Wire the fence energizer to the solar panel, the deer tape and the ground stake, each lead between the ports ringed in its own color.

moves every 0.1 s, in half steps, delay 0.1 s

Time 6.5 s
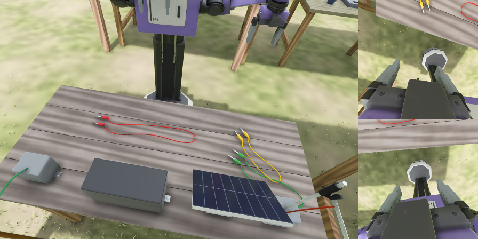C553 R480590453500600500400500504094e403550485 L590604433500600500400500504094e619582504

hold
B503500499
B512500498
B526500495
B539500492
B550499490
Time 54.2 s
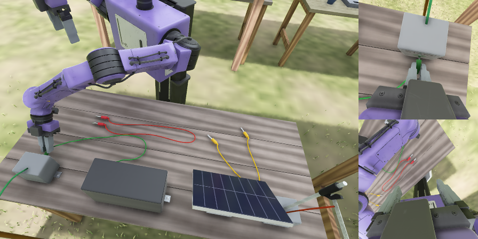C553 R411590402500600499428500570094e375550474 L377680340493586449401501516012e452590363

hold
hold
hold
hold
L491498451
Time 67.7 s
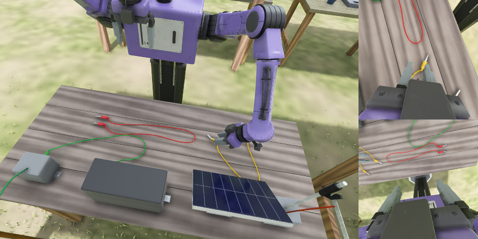C553 R469590395500600500401500515094e397550434 L553674357456584533560500580030e568567396

L510516515500522500500
L498520520499514498500
L488520520
L485518517
L489510509
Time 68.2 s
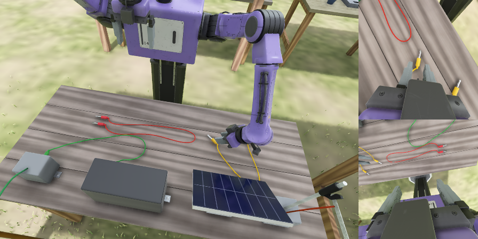C553 R469590395500600500401500515094e397550434 L555678361463584540573500568030e568569394

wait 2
L500500500
hold
L500502500
L500510503500502500500
L497522505500504500500
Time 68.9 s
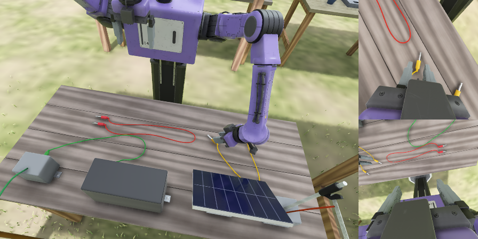C553 R469590395500600500401500515094e397550434 L554679362463584539573500568030e567569394

L496536508503506500500e489524486
L495544509503506500500
L498544507500506500500
L498538504
L500526503
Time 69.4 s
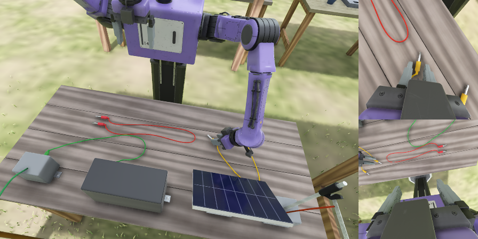C553 R469590395500600500401500515094e397550434 L553687364464583542576500565030e566574391

L501516502500500500500
L500508500
hold
hold
L500500500500500500470
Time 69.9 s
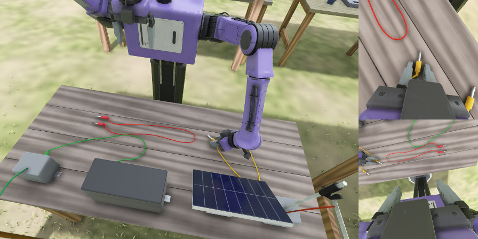C553 R469590395500600500401500515094e397550434 L553691364465584542576500565030e566577390

hold
hold
hold
L500498500
L500492500
L500480500
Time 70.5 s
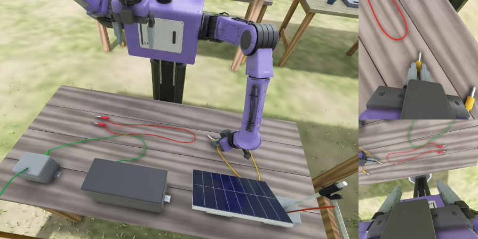C553 R469590395500600500401500515094e397550434 L553690364465584542576500565012e566577390

L498464501
L498450501500498500500
L498448501500492500500
L500454500500482500500
L498464497500474500500e508468519
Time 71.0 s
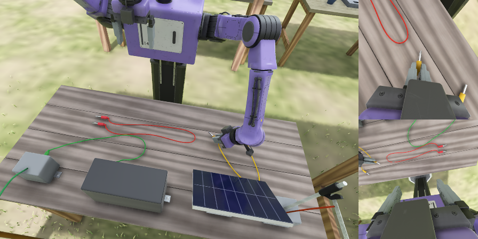C553 R469590395500600500401500515094e397550434 L553683364464584541575500566012e566571393

L498470497501466502500e508472519
L496476495501462502500e509476518
L496480495500458500500
L496484495500458500500
L496484495500458500500
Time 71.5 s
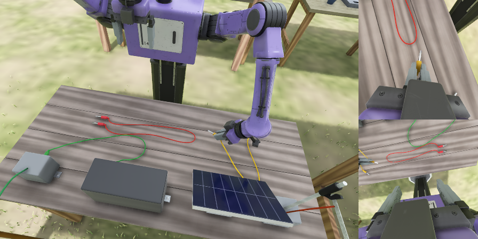C553 R469590395500600500401500515094e397550434 L552676363454584531556500583012e569564398

L499486496500460500500
L498486494500462500500
L499488496500466500500
L498488497500472500500
L499492498500480500500
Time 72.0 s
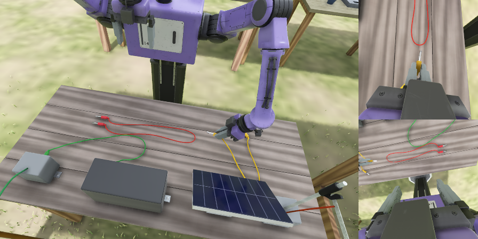C553 R469590395500600500401500515094e397550434 L552673362447584515528500596012e572559403

L499494498500488500500
L500498500500494500500
hold
L500500500
hold
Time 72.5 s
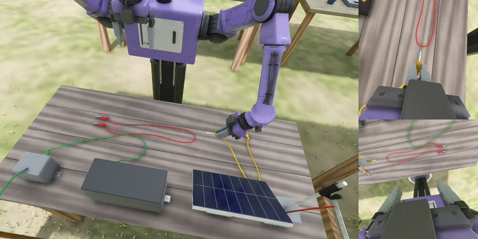C553 R469590395500600500401500515094e397550434 L552672361446584510518500598012e573558405

hold
hold
B501500500
B510500499
B525500499
B540500498
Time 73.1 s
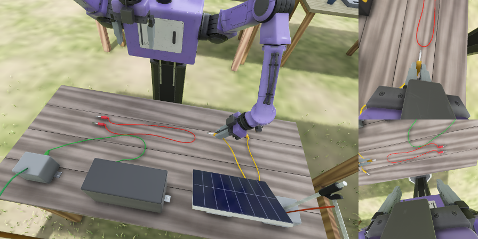C553 R469590394500600499401500515094e397550433 L552671360446584509518501598012e573558403

B545500496
L498506491503500500500 B541500496
B527500497
hold
hold
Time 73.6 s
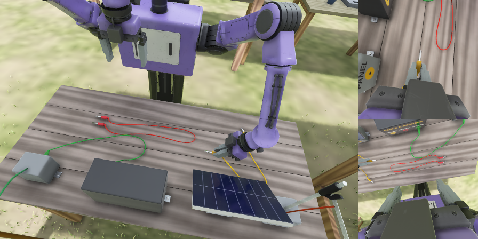C553 R465591372500600501401500516094e394550415 L548673339446584512519499598012e569558384

hold
hold
hold
hold
hold
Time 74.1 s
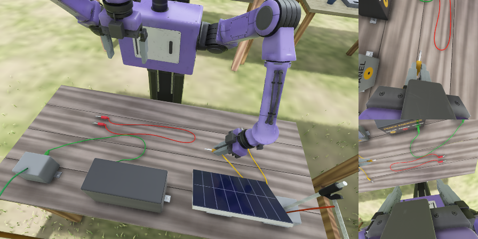C553 R466590374500600500401500516094e393550415 L548672341446584511518499598012e569558384

hold
hold
hold
hold
hold
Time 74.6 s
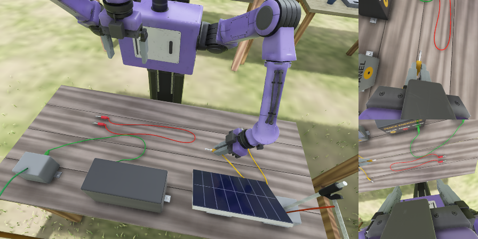C553 R466590375500600500401500515094e394550415 L548672341446584510518500598012e570558384

hold
L500498500500496500500
L500500500500490500500
L499502496500480500500
L499504493500472500500
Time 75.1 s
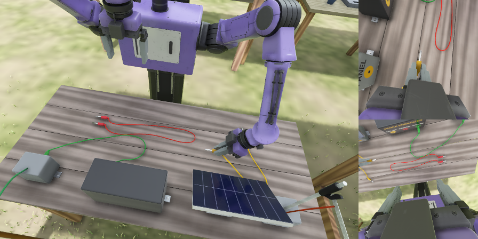C553 R466590375500600500401500515094e394550415 L548672341446584509515499599012e570558384

L498504491500464500500
L498504491500460500500
L501506492499458498500
L503506490499456498500
L503506490500456500500e510492515
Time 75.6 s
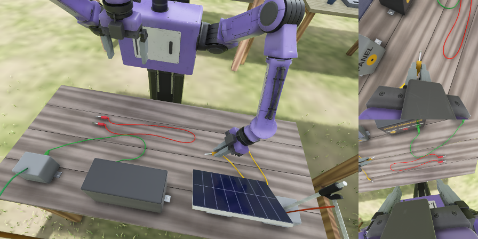C553 R466590375500600500401500515094e394550415 L548673339446584491483500598012e573556388

L500504490500456500500e508492514
L500504490500456500500e511494514
L500504490499456498500e520496515
L503506490500456500500e526500517
L503506490500458500500e531502519
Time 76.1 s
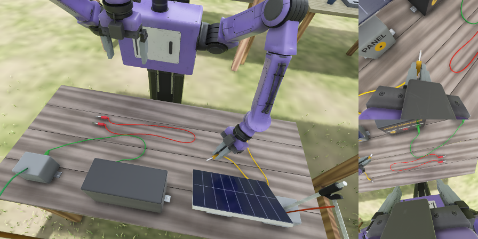C553 R466590375500600500401500515094e394550415 L548674337452584475453500588012e575555390

L504506492500458500500e539508523
L504504492499456498500e552514527
L504504492499456498500e571528535
L504506492500456500500
L505508493500456500500
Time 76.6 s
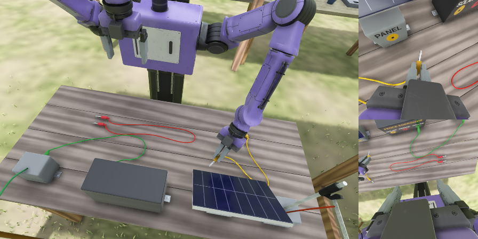C553 R466590375500600500401500515094e394550415 L549676334465584459424500565012e589559398

L503506495500456500500
L505504493500456500500e591604550
L507504492500456500500e556584529
L505506491500456500500e536568513
L504506489499458498500e519554498
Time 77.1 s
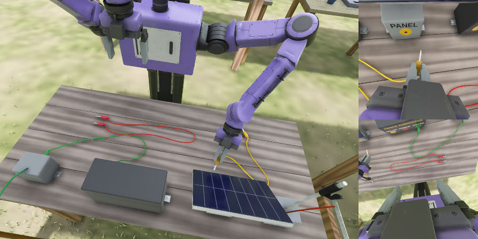C553 R466590375500600500401500515094e394550415 L550677333478584450408500540012e607577407

L504506486499464498500e508540488
L505508481500470500500e499528480
L503510472500480500500
L503514465500488500500
L498512466
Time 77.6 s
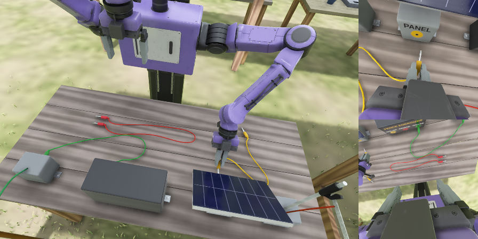C553 R466590375500600500401500515094e394550415 L551679328492584446401500516012e608585403

L498508471
L499504483
hold
hold
hold
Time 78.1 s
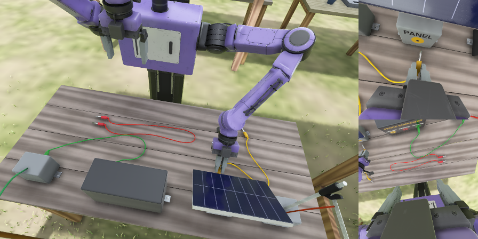C553 R466590375500600500401500515094e394550415 L551680324492584446401500515012e606585399

hold
L505502496
L511502491
L516504488500498500500
L515502483
L508502481
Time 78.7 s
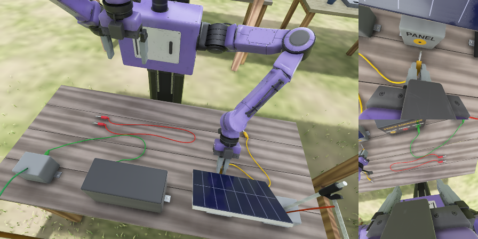C553 R466590375500600500401500515094e394550415 L553681322492584446401500515012e606585399

L501500479
L497500480
L497500480
L497498480
L498500481
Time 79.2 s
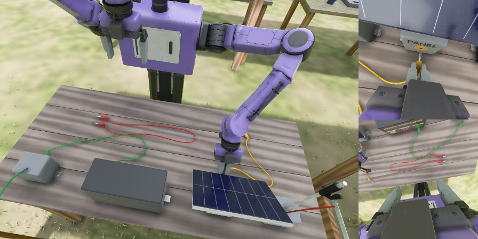C553 R466590375500600500401500515094e394550415 L553681318492584446401500514012e603584396

L497500480
L496500475
L495500471
L495500468e485500481
L493498462
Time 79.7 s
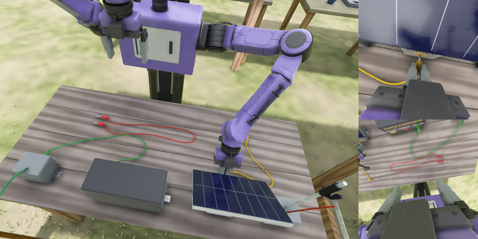C553 R466590375500600500401500515094e394550415 L553681312492584447401500514012e599583391

L495498461
L494498457
L494498454494502502500
L494500469
hold
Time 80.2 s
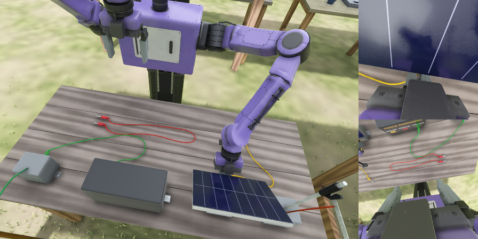C553 R466590376500600500401500515094e394550415 L552681309492585448401500514012e596582388

R498502491
hold
hold
L496500485
L498498494
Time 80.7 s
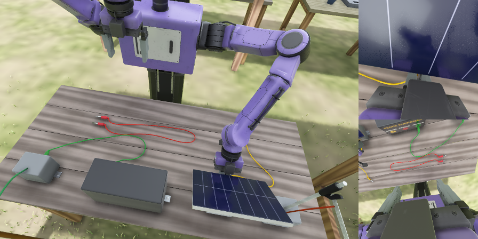C553 R466590376500600500401500515094e394550415 L552681309492585448401500514012e596582388

L500498500
R499502496 L498498501
hold
L498498501
R500500500
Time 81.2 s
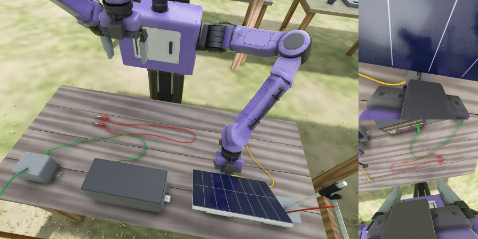C553 R466590375500600500401500516094e393550415 L552681309492584447401500515012e598582389

hold
hold
L500498503497500500518
hold
hold
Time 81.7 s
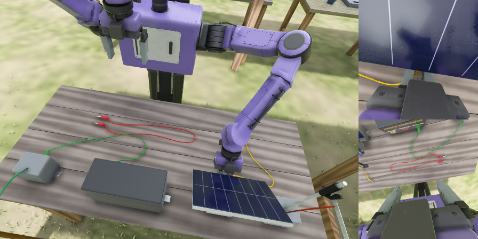C553 R466590375500600500401500515094e394550415 L552681310492584446401500515030e598582390

L500500500
L498502497
Le480478488
Le462456481
Le447444475
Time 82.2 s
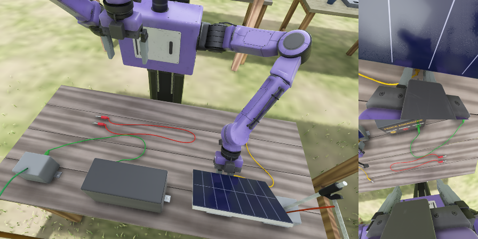C553 R466590375500600500401500515094e394550415 L552681309492584446401500515030e598582389

Le440442476
Le439446477
L501494504e446454484
L503488513e470464501
L505476522500502500500e492468516
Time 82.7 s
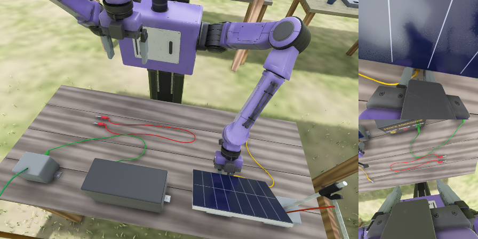C553 R466590375500600500401500515094e394550415 L552681310492584446401500515030e585570384

L508470532500504500500e506468531
L509466537500510500500e511466537
R498500501 L513472538500520500500e513470538
L515480534500530500500e513474536
L518490532502538499500e510480528
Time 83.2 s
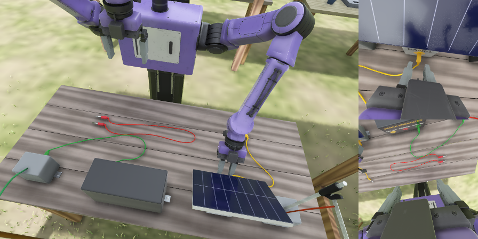C553 R466590375500600500401500515094e394550415 L554674317487583446403500523030e586563391

L521498529502542499500
L520500528501546502500
L520502528501546502500
L520500528500546500500
L521502529500546500500
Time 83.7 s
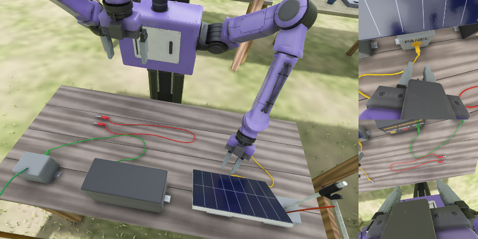C553 R466590375500600500401500515094e393550415 L558674324470584454416499554030e588560396

L521500529500546500500
L522500528500546500500
L521500529502546499500
L522502531502546499500
L522502531502546499500
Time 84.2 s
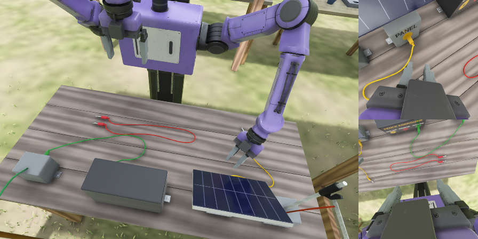C553 R466590375500600500401500515094e393550415 L563674331455584469443500582030e590560397

L522502531500544500500
L524500530500544500500
L524500530500546500500
L524500530500546500500
R500500500 L525502531500546500500
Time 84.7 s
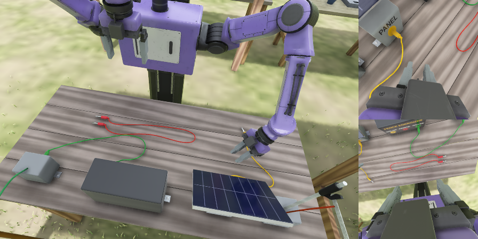C553 R466590375500600500401500515094e393550415 L568674337448584485472500596030e592562398

L525502531500544500500
L525502531500546500500
L525500531500546500500
L525500531502546499500e498510488
L525500531502546499500e496508488
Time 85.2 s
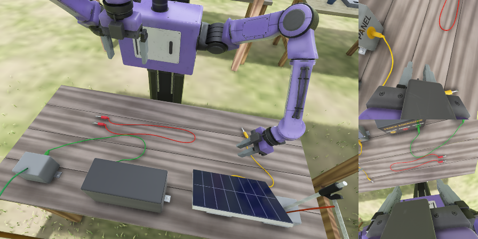C553 R466590375500600500401500515094e394550415 L574674344446584504507500600030e594565397

L526500533502546499500e498510488
L526500530500546500500e501510492
L528500532500546500500e501510492
L528502532500544500500e499508493
L529500530500544500500e499506493
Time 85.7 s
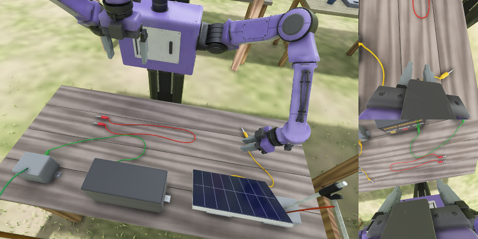C553 R466590375500600500401500515094e394550415 L580674352452584524545500589030e594567395

L529500530500546500500
L529500530500546500500
L529500530500546500500
L530500528500546500500e506506501
L531500529502546499500e505506503
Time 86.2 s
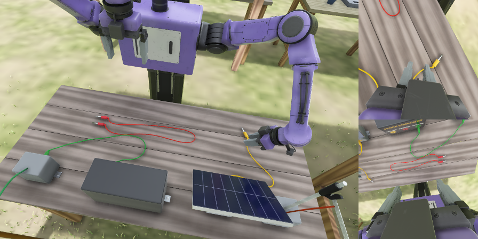C553 R466590375500600500401500515094e394550415 L586674358461584538571500571030e594568394

L531502529502546499500e504504502
L529502530500544500500e498498501
L528502529500542500500e498496501
L522504528500538500500
L515508529500532500500
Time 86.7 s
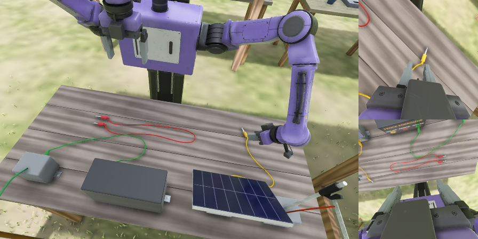C553 R466590375500600500401500515094e394550415 L593675365477584549590500543030e594568395

L506516531500522500500
L499520531500512500500
L494520528
L493516521500502500500
hold
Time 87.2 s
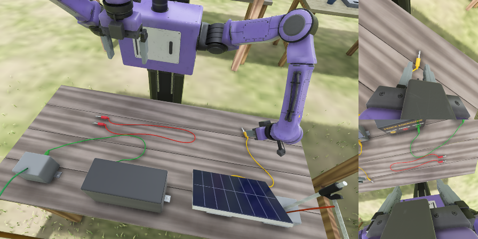C553 R466590375500600500401500515094e394550415 L594679371483584552595500530030e595568396

hold
L498500501
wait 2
L500508503
L499520508
L499536511
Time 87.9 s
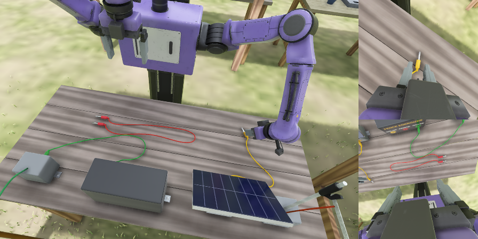C553 R466590375500600500401500515094e394550415 L593680372484584552595500530030e595568396

L498544514
L500544510
L499538506499498498500
L498526501
L498516501
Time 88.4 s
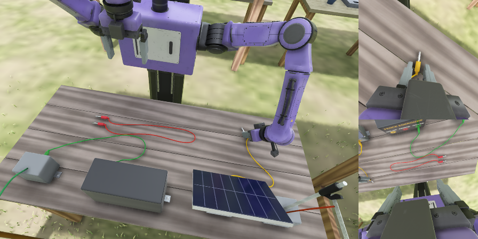C553 R466590375500600500401500515094e394550415 L593689375484584552595500531030e597574393

L500508500500500500500
L500502500
hold
L500500500500500500470
L500500500
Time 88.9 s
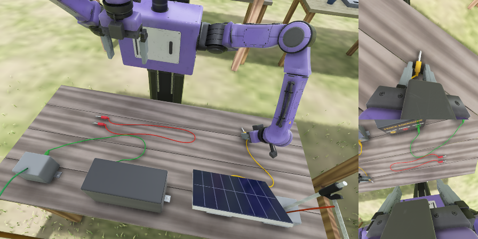C553 R466590375500600500401500515094e394550415 L593690374484584552595500531028e597575393

hold
hold
L500498500
L500490500
L500478500
L497460500
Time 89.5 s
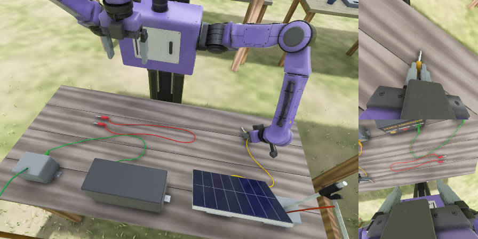C553 R466590375500600500401500515094e394550415 L593690374484584552595500531012e597575393

L492448499500496500500
L479450496500488500500
L464460493500478500500
L450476489503468500500
L439486484501460502500
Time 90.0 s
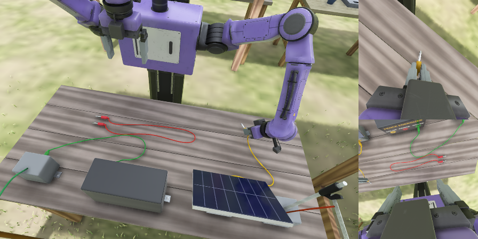C553 R466590375500600500401500515094e394550415 L588680373478584549591499541012e595567397

L434494481500454500500
L432496482500452500500
L431498483500454500500
L431498483500454500500
L431500481500454500500
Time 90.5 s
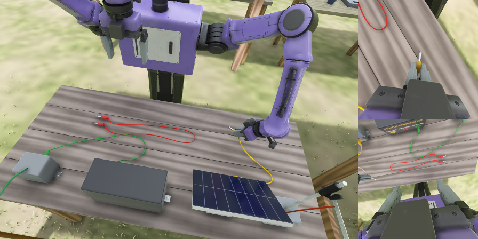C553 R466590375500600500401500515094e394550415 L573679369462584539571499570012e594565397

L433500479498454501500
L433498479498454501500
L434498481498454501500
L434498481500454500500
L434498481500454500500
